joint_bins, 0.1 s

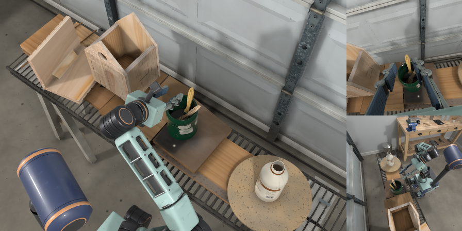R joints -104 -40 -25 97 112 -94 56, 400 100 338, 81 6 -59, 8 -100 1, 42. Torso joints 16. Camera -128 -347 1358, 40 33 -86, 60 -80 -3

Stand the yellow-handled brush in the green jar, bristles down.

done
